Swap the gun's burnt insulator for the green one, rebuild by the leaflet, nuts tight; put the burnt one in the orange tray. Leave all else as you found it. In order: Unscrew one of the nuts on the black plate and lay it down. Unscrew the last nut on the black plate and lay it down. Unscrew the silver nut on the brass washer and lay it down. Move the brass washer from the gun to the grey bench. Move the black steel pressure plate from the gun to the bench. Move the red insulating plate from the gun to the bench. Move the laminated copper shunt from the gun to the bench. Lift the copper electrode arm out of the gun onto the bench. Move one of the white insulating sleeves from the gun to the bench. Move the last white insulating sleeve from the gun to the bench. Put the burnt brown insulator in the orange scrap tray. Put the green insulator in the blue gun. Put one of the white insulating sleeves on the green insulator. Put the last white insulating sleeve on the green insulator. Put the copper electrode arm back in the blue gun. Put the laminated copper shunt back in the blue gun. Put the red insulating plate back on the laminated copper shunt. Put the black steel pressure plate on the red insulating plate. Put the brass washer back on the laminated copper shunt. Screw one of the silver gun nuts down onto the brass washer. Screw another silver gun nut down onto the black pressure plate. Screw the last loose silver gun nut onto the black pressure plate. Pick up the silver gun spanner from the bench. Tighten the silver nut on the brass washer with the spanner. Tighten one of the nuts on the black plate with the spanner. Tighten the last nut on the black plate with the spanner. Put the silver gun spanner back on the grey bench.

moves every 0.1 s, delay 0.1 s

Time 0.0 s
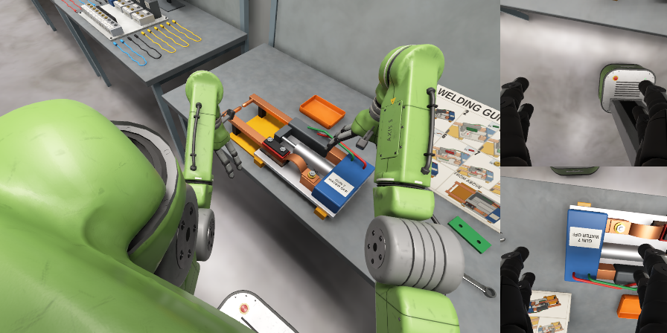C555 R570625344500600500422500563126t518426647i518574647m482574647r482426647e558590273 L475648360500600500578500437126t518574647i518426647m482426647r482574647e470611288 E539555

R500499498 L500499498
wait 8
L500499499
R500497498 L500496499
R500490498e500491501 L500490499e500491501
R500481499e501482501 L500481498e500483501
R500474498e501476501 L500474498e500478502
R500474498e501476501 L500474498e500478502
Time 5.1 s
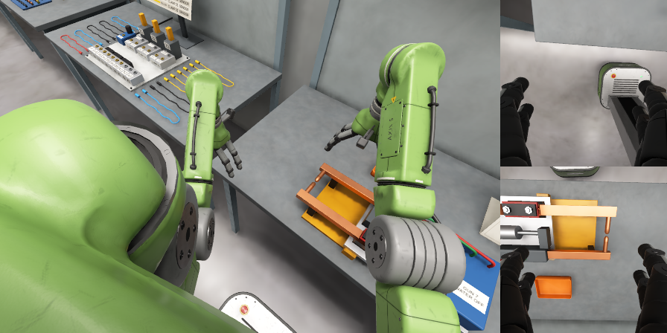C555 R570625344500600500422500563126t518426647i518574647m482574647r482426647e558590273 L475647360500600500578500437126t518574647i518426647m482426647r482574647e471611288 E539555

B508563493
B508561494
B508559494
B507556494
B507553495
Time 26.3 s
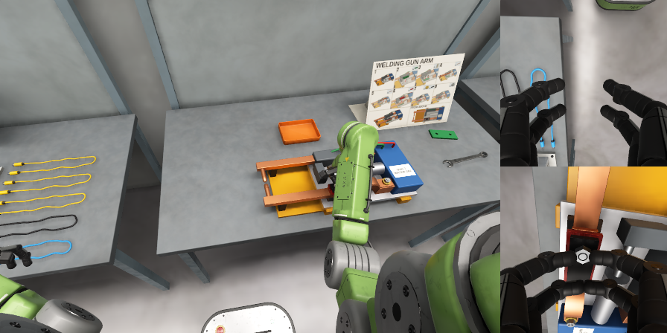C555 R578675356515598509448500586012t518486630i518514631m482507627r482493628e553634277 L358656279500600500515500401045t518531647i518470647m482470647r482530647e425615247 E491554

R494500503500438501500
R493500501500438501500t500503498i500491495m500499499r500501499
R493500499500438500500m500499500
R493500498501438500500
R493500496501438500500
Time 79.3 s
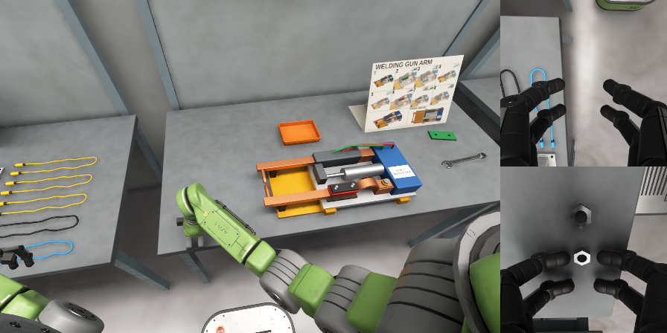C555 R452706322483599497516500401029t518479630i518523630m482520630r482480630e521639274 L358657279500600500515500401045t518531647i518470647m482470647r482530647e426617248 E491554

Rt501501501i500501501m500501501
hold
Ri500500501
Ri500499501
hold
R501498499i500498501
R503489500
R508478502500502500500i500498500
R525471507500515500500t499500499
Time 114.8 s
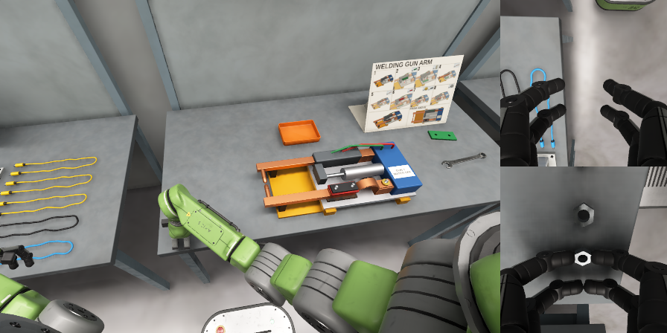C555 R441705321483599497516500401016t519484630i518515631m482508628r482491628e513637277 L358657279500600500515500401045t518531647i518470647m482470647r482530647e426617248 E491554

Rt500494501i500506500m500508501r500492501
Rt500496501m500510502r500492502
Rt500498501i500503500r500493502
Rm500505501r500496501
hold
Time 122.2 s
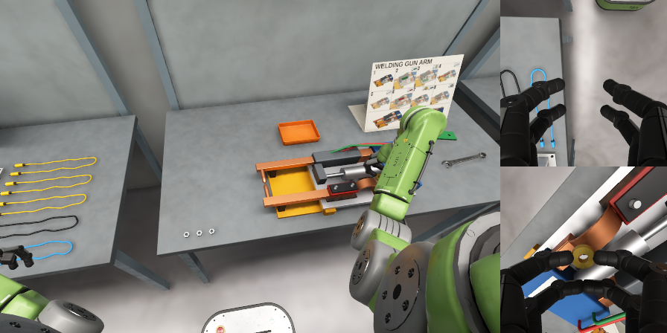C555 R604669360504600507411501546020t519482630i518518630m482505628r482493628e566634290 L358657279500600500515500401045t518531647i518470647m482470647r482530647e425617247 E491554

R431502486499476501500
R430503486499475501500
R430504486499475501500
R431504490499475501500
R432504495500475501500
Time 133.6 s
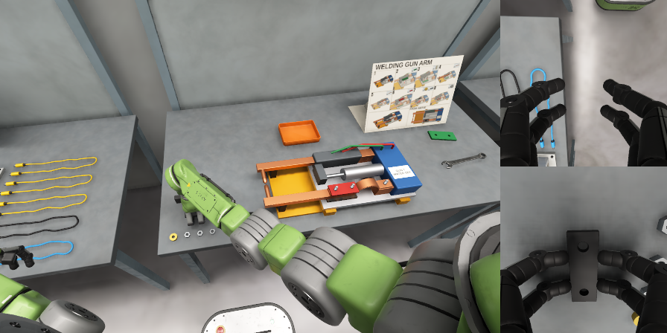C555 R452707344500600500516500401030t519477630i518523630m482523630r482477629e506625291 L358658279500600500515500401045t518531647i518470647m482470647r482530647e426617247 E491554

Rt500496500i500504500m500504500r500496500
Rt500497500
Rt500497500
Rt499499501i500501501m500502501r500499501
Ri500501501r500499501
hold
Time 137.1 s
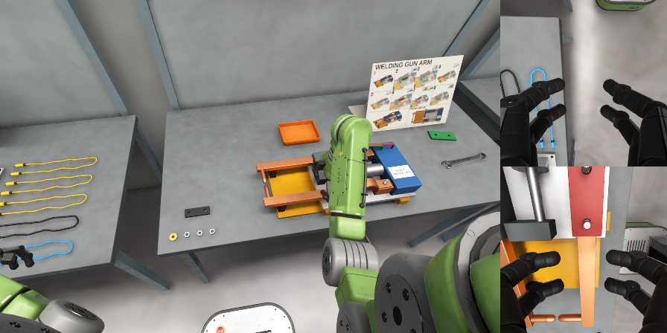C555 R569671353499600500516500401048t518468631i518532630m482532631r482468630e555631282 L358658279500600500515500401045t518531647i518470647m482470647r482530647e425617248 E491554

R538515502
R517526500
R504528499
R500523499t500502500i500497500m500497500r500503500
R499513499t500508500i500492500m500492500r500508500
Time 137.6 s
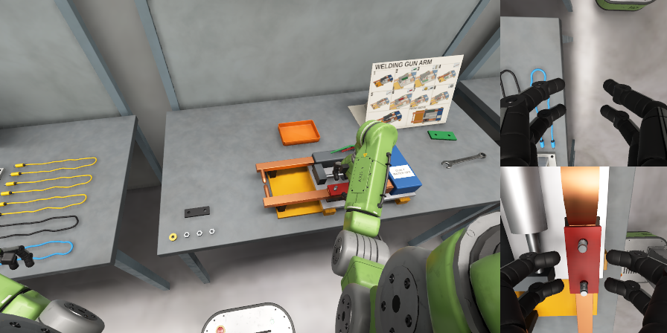C555 R582681354499600499516499401048t518468631i518532630m482532631r482468630e558634283 L358657279500600500515500401045t518531647i518470647m482470647r482530647e425617247 E491554

Rt500501501i500498500m500498500r500502500
Rt500505498i500491497m500491497r500509497
R501500499t500510495i500484493m500484493r500516493
Rt500514494i500479490m500479490r500521490
Ri500481491
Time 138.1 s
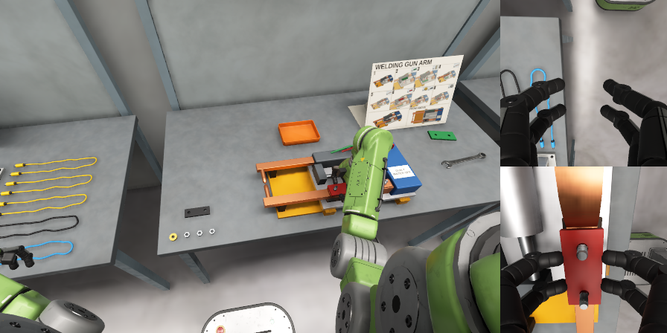C555 R582683354500600500516500401037t518473630i518526630m482526630r482473630e558634282 L358658279500600500515500401045t518531647i518470647m482470647r482530647e425617248 E491554

Rt500512495
Ri500482492m500481492
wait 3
R500493499
R500487499
R500484499
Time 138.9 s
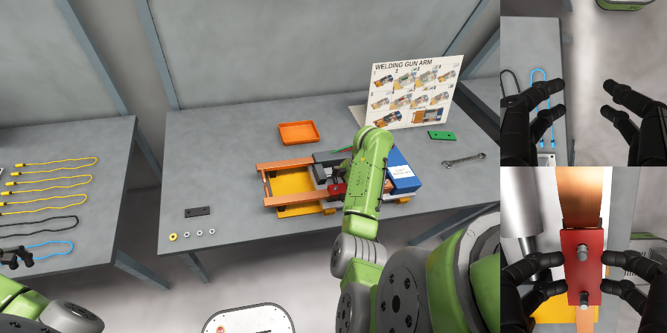C555 R582682354500600500516500401036t518473630i518525629m482526629r482474630e558634282 L358657279500600500515500401045t518531647i518470647m482470647r482530647e425617248 E491554

R500483499
R500480499
R497479499
R484483498
R467489497
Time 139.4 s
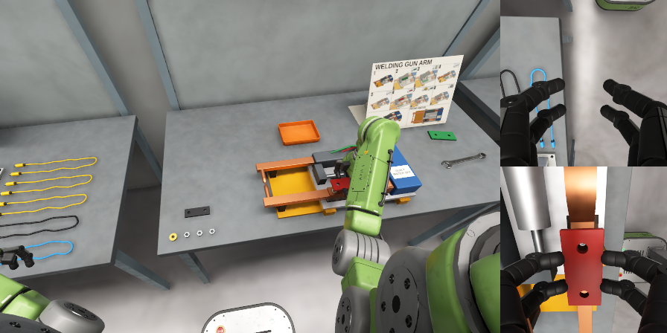C555 R581672354500600500516500401036t518473630i518525629m482526629r482474630e557630283 L358657279500600500515500401045t518531647i518470647m482470647r482530647e425617248 E491554

R449497496
R437502496
R432506495
R432508495
R432510495
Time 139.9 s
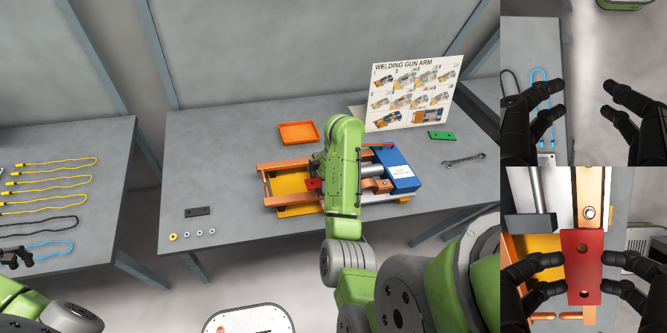C555 R555672353500600500516500401036t518474630i518525629m482526629r482474630e550632280 L358658279500600500515500401045t518531647i518470647m482470647r482530647e425617248 E491554

R432511496
R432511496
R432511495
R433512495
R434515495
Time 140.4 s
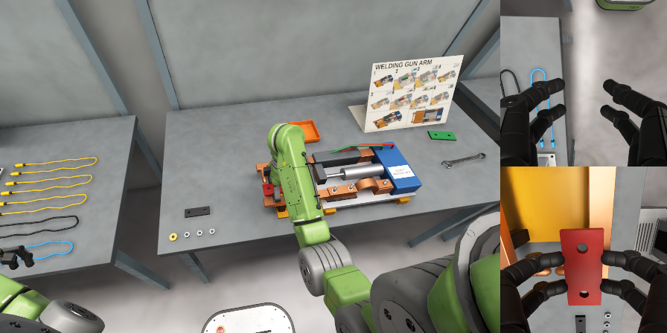C555 R520678351501600500516500401036t518474630i518525629m482526629r482474629e540636279 L358658279500600500515500401045t518531647i518470647m482470647r482530647e425617248 E491554

R437524496
R443533496
R451539497
R461539497
R474534498
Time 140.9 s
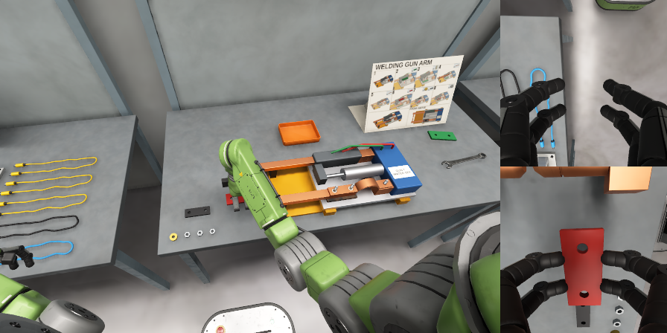C555 R488694349501600499516499401036t518474630i518525629m482526629r482474629e527637284 L358658279500600500515500401045t518531647i518470647m482470647r482530647e426617247 E491554

R486527499
R495521500
R500518499t500509496i500486495m500486495r500515494
R502512499t500503499i500495499m500495499r500506499
Rt500499500i500500501m500500501r500500501
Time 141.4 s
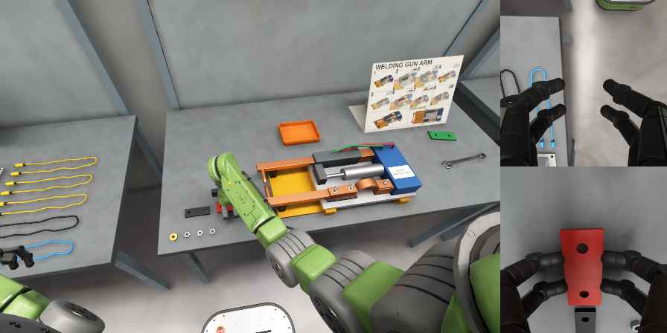C555 R482706348500600499516499401036t518473630i518526629m482526629r482474630e525637285 L358658279500600500515500401045t518531647i518470647m482470647r482530647e426617247 E491554

Rt500499500i500501500m500501500r500499500
Rt500498499i500501499m500501499r500498499
Rt500498500i500502499m500501499r500498499
Rt500496500i500503499m500503499r500497499
Rr500497500
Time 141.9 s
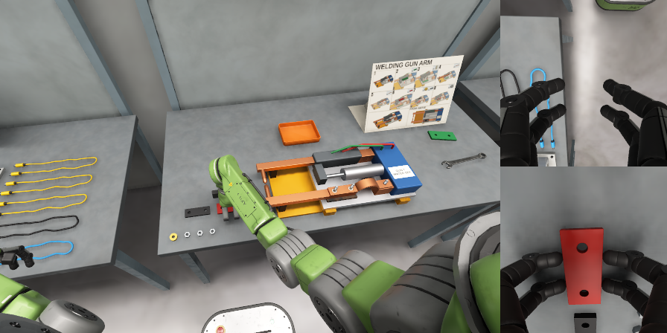C555 R482707349500600500516500401044t518470630i518529629m482529630r482470630e525637285 L358658279500600500515500401045t518531647i518470647m482470647r482530647e425617248 E491554

Rt500499500i500502500m500502500
Ri500501501m500501501r500499501
Ri500501501m500501501
Ri500501501
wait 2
R502488500
R506475500t501502500i500499500m500498500r500502500
R519461501i500497499m500497499r500503499
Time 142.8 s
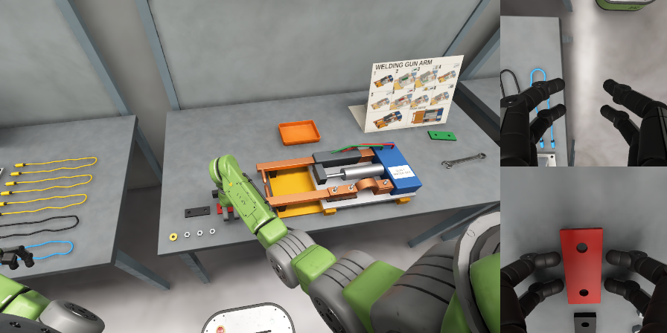C555 R482704349500600500516500401047t518469630i518532630m482532630r482468630e526637284 L358658279500600500515500401045t518531647i518470647m482470647r482530647e425617247 E491554

R534455501i500498500m500499500r500501500
R546453503
R554458504
R562466504
R566476504
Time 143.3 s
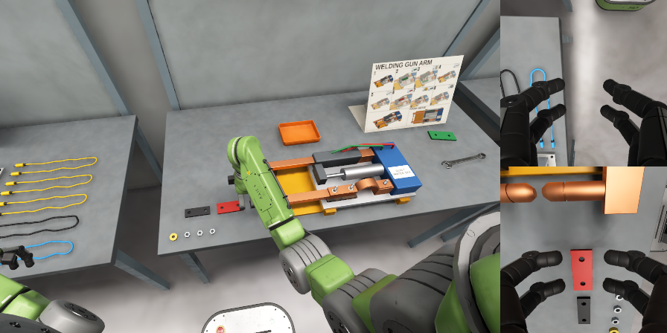C555 R502682350499600501516501401043t519470630i518530630m482530630r482470630e535637281 L358658279500600500515500401045t518531647i518470647m482470647r482530647e425617248 E491554

R569483505
R571487505
R572488505
R572488504
R571489504
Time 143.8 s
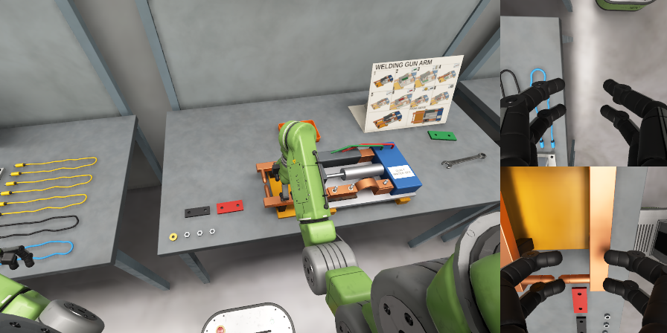C555 R537674353499600500516501401043t519470630i518530630m482530630r482470630e546634280 L358658279500600500515500401045t518531647i518470647m482470647r482530647e425617248 E491554

R572491505
R572493505
R572494504
R572494504
R572496504
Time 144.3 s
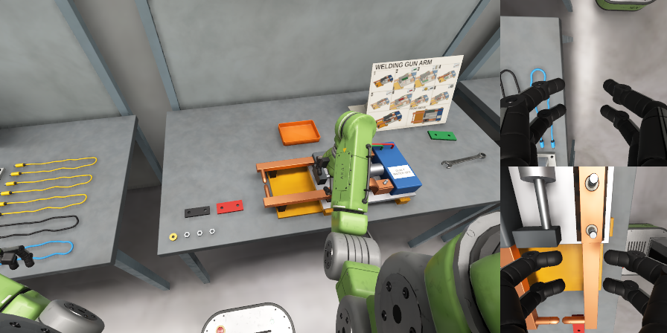C555 R569670355499600500516500401043t519470630i518530630m482530630r482470630e554630283 L358658279500600500515500401045t518531647i518470647m482470647r482530647e425617248 E491554

R571496504
R567499504
R548510503
R527523501
R511528499
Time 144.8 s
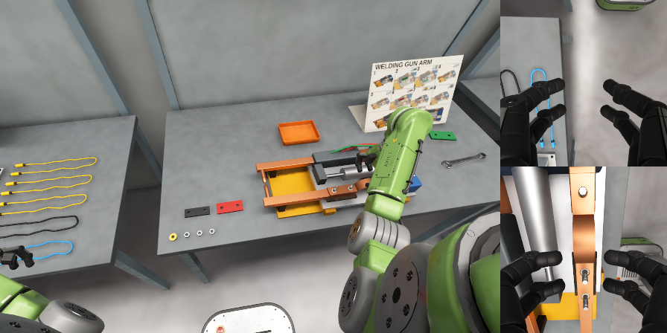C555 R601671358499600500516500401043t519470630i518530630m482530630r482470630e568625291 L358657279500600500515500401045t518531647i518470647m482470647r482530647e425617248 E491554

R503523499t500503500i500497500m500498500r500503500
R500513499t500509500i500492500m500492500r500508500
Rt500512500i500488500m500488500r500512500
Ri500488500m500488500r500512500
R500500499t500499500i500499500m500496500r500504500
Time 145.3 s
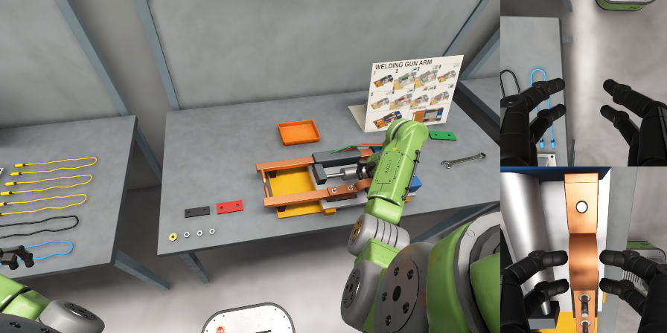C555 R604680358500600500516500401027t519479631i518522631m482522631r482478631e568629290 L358658279500600500515500401045t518531647i518470647m482470647r482530647e425617247 E491554

Rt500500497i500492495m500493496r500507496
Rt500507494i500482489m500484490r500516490
Rt500513492i500477485m500478486r500523485
Ri500479488
Rt499512494m500480489r500522487
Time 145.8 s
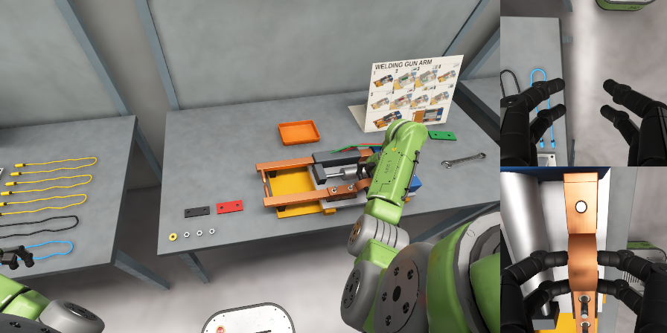C555 R603680358500600500516500401025t519479629i518519629m482519629r482480629e568629290 L358657279500600500515500401045t518531647i518470647m482470647r482530647e425617248 E491554

Rm500481490
hold
hold
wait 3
R499498498
hold
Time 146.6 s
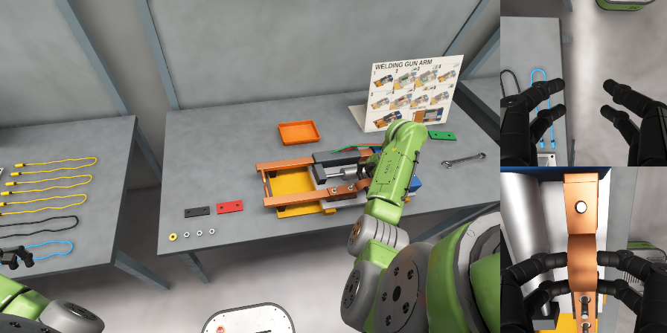C555 R604680358500600500516500401024t518479629i518519628m482519628r482480629e568629290 L358657279500600500515500401045t518531647i518470647m482470647r482530647e425617247 E491554

R499498499
hold
hold
R500492499
R500486499
R500482499
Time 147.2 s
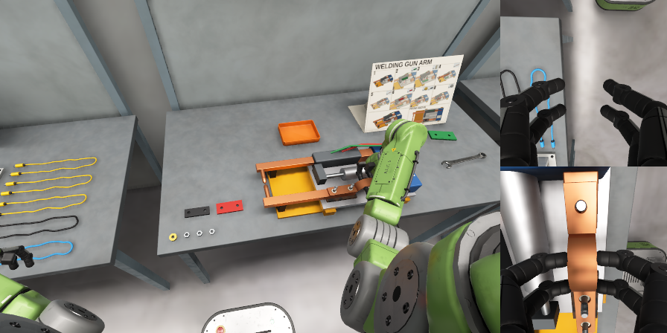C555 R603679358500600500516500401024t518479629i518519628m482519629r482480629e568628290 L358657279500600500515500401045t518531647i518470647m482470647r482530647e425617247 E491554

R499481499
R500480499
R499481499i500481490
R495478499
R488476500
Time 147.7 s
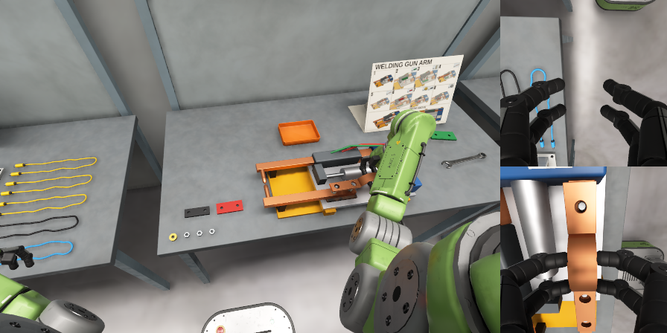C555 R603670358500600500516500401024t518479629i518519628m482519629r482480629e568625291 L358657279500600500515500401045t518531647i518470647m482470647r482530647e425617247 E491554

R469481502
R450491502
R436496504
R432498504
R430498504
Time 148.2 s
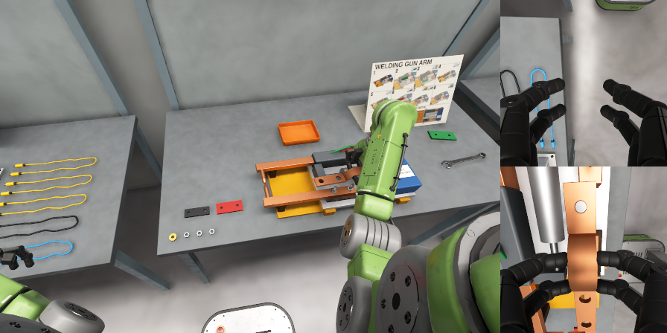C555 R585665359500600500516500401024t518479629i518519628m482519629r482480629e560625289 L358657279500600500515500401045t518531647i518470647m482470647r482530647e425617247 E491554

R431499504
R432499505
R432500504
R432501504
R432503504e477497506 Le500501500
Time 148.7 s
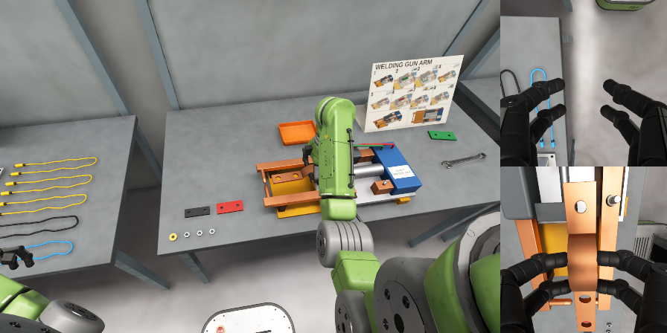C555 R550665362501600500516500401024t518479629i518519628m482519629r482480629e548627289 L358657279500600500515500401045t518531647i518470647m482470647r482530647e425617247 E491554

R432507505e476498508
R433510505i499481490m499480489r499522486e475500510 Le500497500
R434513504
R434512504
R434513504
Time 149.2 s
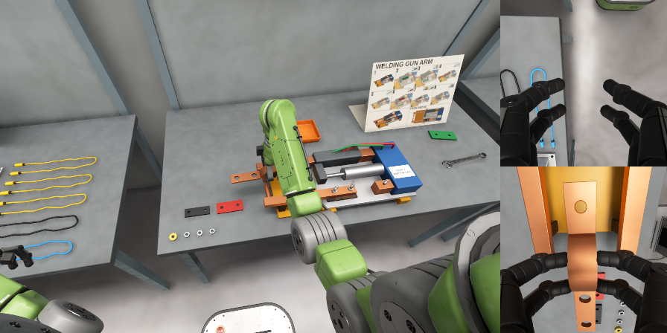C555 R512670365501600499516499401024t518479629i518519628m482519629r482480629e532626294 L358657279500600500515500401045t518531647i518470647m482470647r482530647e425616247 E491554

R435516504
R440525504
R447534503i499481491m499480489r499522486
R457540503
R467540502
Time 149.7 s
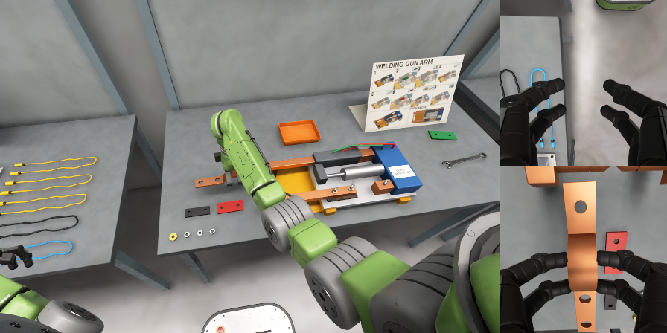C555 R481684367501600499516498401024t518479629i518519629m482519629r482480629e518623301 L358657278500600500515500401045t518531647i518470647m482470647r482530647e426616247 E491554

R480533501i499481490m499480489r499522486
R490525500i499481490m499480489r499522486
R497520500i499481490m499480489r499522486
R501518500t500509496i499485493m499485492r499517490
R502510500t500503499i500494498m500494498r500507498
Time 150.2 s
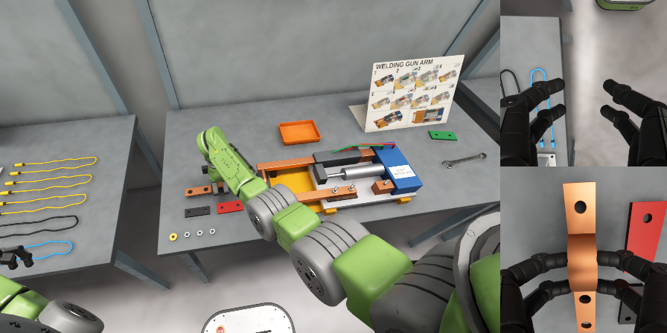C555 R473699367501600499516499401024t518479629i518519629m482519629r482480629e514619304 L359657278500600500515500401045t518531647i518470647m482470647r482530647e426616247 E491554

Rt500499500i500500501m500500501r500500501
Rt500499500i500501500m500501500r500499500
Rt500498499i500501499m500501499r500499499
Rt500498500i500501499m500501499r500498499
Rt500495501i500506500m500505500r500495500
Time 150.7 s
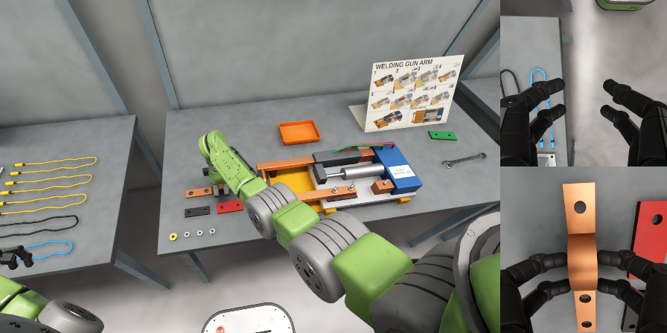C555 R473702368500600500516500401028t518477629i518521630m482522630r482478630e513619305 L358657279500600500515500401045t518531647i518470647m482470647r482530647e426616247 E491554

Rt500494501i500510500m500508500r500492500
Rt501495501i500508501m500507501r500494501
Ri500504501m500504501
hold
hold
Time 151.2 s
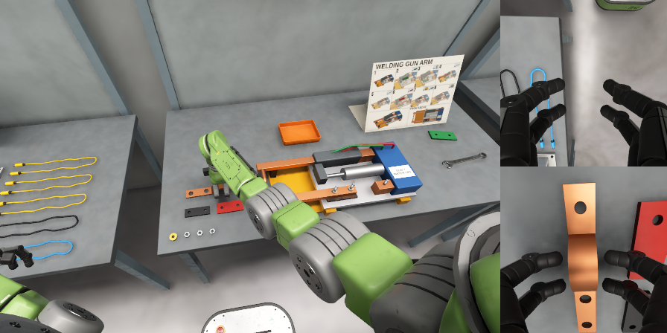C555 R473702368500600500516500401045t519470630i518530631m482530631r482470630e513619305 L358657279500600500515500401045t518531647i518470647m482470647r482530647e426616247 E491554

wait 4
R502500499
hold
hold
hold
R502487500 L510500512
R506475499e501502499 L520501526e509495505
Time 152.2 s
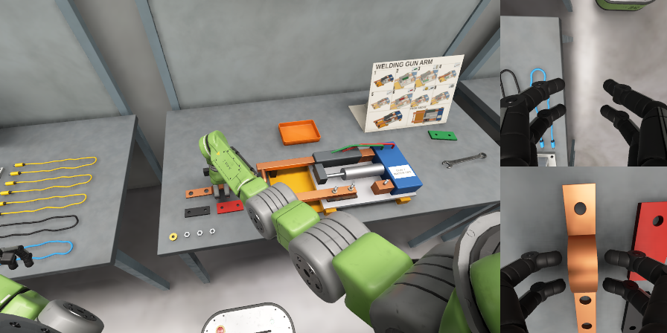C555 R473702368500600500516500401045t519470630i518530631m482530631r482470630e514619305 L358657279500600500515500401045t518531647i518470647m482470647r482530647e426616247 E491554

R520466498e514515489 L532501540
R537465496e523520486 L538501548
R552467495 L542503554
R560468496 L542502556
R565474495 L542503556
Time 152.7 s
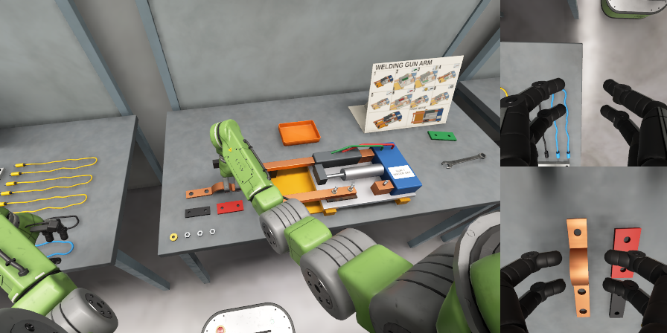C555 R486688367499600501516501401045t519470630i518530631m482530631r482470630e523628298 L373659299500600499515499401045t518531647i518470647m482470647r482530647e431615252 E491554

R567477495 L543503555
R568482495 L545502553
R569484495 L549502551
R569485495 L553502546
R570485495e514499498 L557502541e512500519
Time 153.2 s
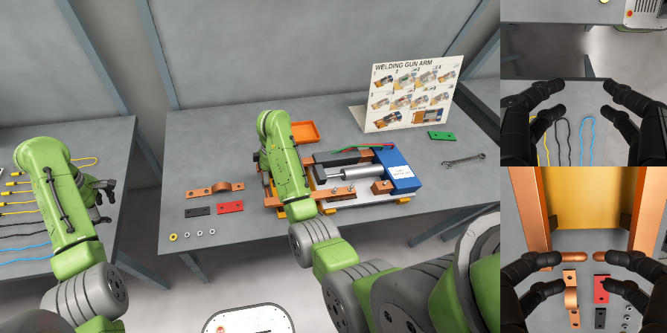C555 R522676365499600501516501401045t519470630i518530631m482530631r482470630e540633291 L398661329499600499515499401045t518531647i518470647m482470647r482530647e436612264 E491554

R570486495 L561502534
R570487495 L564503528
R570488495 L567503521
R570491495 L568503515
R570492495 L569502509
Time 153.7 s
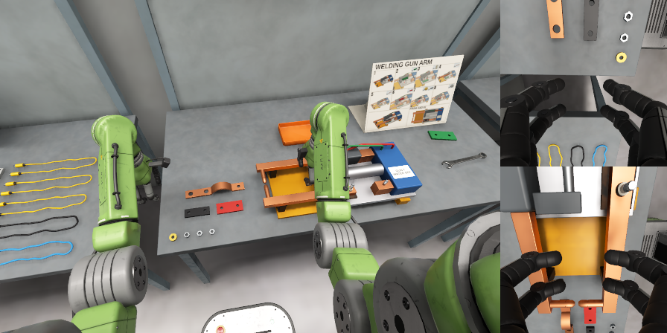C555 R557669363499600500516501401045t519470630i518530631m482530631r482470630e552630289 L430663345499600499515500401045t518531647i518470647m482470647r482530647e445611270 E491554

R570493495 L570502505
R569493494 L569502502e521500503
R568493494 L569502501e521500506
R567493495 L569502501e522498508
R565493495 L570502501e524496511
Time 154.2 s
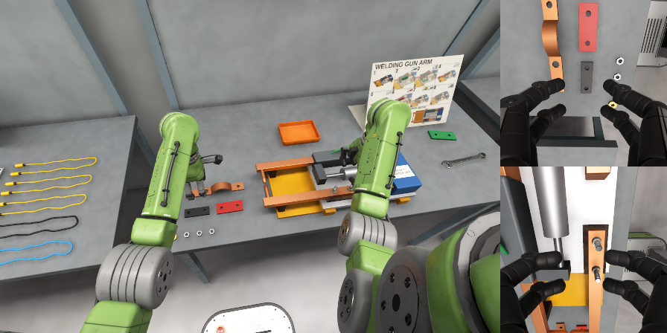C555 R589666361499600500516500401045t519470630i518530631m482530631r482470630e563626292 L462664347499600500515500401045t518531647i518470647m482470647r482530647e453611271 E491554

R554494496 L569503501
R540495496 L569502501
R521496498 L569502500
R507497498 L568502500
Re498493500 L568502501e535494519
